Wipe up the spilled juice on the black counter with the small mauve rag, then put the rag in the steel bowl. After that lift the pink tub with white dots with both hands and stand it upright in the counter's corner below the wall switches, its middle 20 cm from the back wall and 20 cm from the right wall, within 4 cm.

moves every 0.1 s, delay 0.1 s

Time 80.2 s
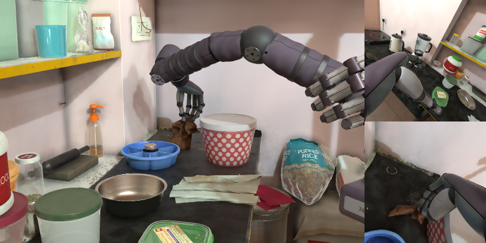C513 R507582605505600495561501579000t516526639i521539639m505538639r487542636l472545621e552513517 L553519374445554564577504563114t515524637i521391641m504391641r487390636l472389618e688468381

R517527495481500489500
R520527497485500492500
R524528500490500495500
R526528502
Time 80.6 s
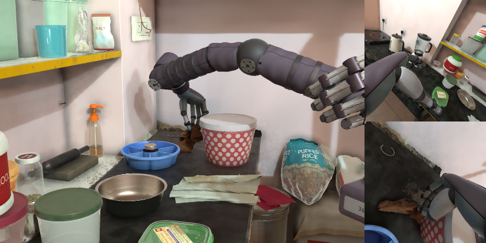C513 R513591602515596477561510579000t516526639i521540639m505538639r487542636l472545621e551520525 L553519374445554564577504563114t515524637i521391641m504391641r487390636l472389618e688468381

R528527505
R528525506
R528521508
R527518510
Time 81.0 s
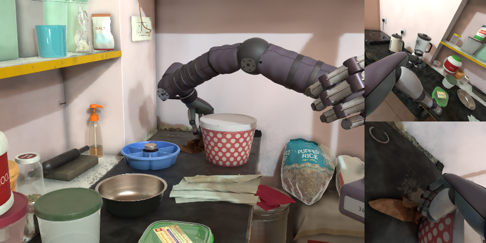C513 R521599604515595475561511578000t516527639i521540639m505538639r487542636l472545621e552519524 L553519374445554564577504563114t515524637i521391641m504391641r487390636l472389618e688468381

R527515512
R526513513
R526511513
R525508513
